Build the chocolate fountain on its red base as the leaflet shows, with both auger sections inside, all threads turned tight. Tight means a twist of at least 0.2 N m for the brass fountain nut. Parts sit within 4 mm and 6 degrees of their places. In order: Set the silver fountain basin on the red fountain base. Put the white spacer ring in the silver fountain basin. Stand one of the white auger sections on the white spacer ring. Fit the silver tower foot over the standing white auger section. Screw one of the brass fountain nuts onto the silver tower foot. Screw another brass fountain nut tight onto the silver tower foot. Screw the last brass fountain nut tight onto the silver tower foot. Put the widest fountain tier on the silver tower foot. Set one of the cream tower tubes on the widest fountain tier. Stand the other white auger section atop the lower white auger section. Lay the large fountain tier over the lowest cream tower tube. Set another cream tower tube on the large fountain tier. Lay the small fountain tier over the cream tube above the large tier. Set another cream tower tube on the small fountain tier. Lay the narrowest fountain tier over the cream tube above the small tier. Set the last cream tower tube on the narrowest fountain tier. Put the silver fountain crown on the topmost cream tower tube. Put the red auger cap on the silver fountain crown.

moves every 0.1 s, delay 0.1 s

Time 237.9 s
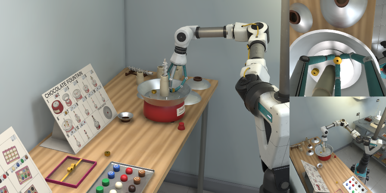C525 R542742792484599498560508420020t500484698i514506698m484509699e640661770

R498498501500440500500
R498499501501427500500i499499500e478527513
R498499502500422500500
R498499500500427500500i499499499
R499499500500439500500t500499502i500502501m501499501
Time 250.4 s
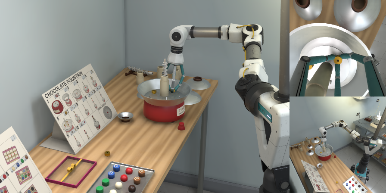C525 R542742792492600496583504444021t500484699i516507699m485508699e635664772

Rt500504499i494498498m505496498
Rt500499500i501500500m499500500
Rt500499500i501501500m499501500
R501498498t500499500i501501500m498501500
Rt500498500i501502500m498501500
Rt500497500i502502500m497502500
Rt500497500i502502500
hold
Rt500498500i501502500m499501500
Rt500498500i501502500m499501500
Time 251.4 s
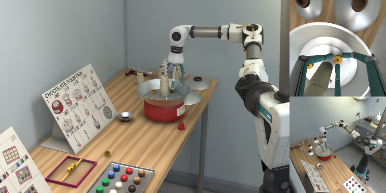C525 R542742792492600496583504444031t500479699i519510699m481511699e635664772

Rt500498501
Ri501501501
hold
Rt500499500
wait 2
R501499500499488502500t500501500i499500500
R501499501498475503500
R501499501498462503500
R500499501499455502500
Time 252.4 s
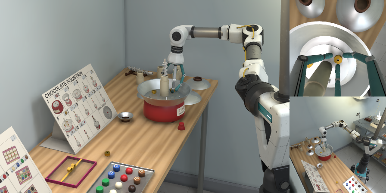C525 R542742792492600495588505452033t500477700i520512700m480511699e635665772

R499499499501452500500e486516507
R499498499503454499500t500503500i498498500m502499500
R500498499503466498500t500505500i496497500m503498500
Rt500505500i496497500m503498500
Rt500504500i497498500m503498500
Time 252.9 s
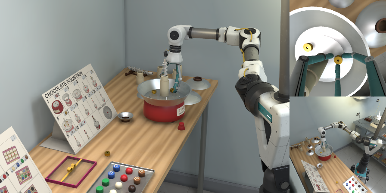C525 R542742792495600491600505508028t500480700i517510700m482511699e632669774

Rm503498501
Rt500503499i496497498m503498499
Rt500507497i490494496m508495497
Rt500509497i488493496m510494496
R501499498500501501500t500507498i490495497m509495497
R502498498500505501500t500508498i489494496m511494496
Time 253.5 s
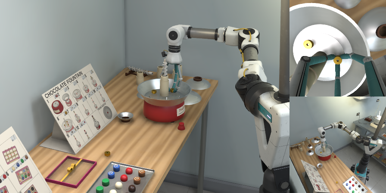C525 R542742792497600492599504516019t500485699i513508699m485509699e631669774

R502498498500510500500t500507498
R502498498500514500500m510494496
R502498498500517500500i489496497m509494497
R502498498500517500500
R502498498500518500500
